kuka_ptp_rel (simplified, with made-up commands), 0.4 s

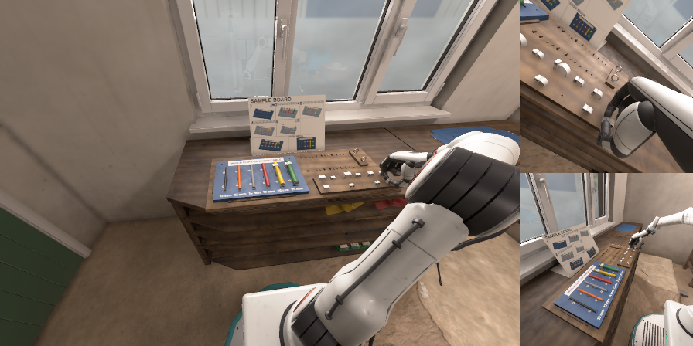R joints 59 25 84 20 67 -96, 490 -480 38, -1 1 -100, 100 1 -1, 0, tips 25 51 154, 26 81 156, 9 62 96, -13 57 86, -29 57 77. Torso joints 284. Base. Head -7 42. Camera 24 144 578, 74 -9 -67, -12 -99 0

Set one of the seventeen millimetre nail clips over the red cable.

PTP_REL {A1 -0.16, A2 -1.39, A3 -2.43, A4 -2.62, A5 3.58, A6 1.69}
GRIP(0.4)
SET_middle({middle_x 0.0, middle_y 0.0, middle_z -3.9})
SET_ring({ring_x -0.9, ring_y 0.5, ring_z -3.7})
SET_little({little_x -0.9, little_y 1.3, little_z -3.2})
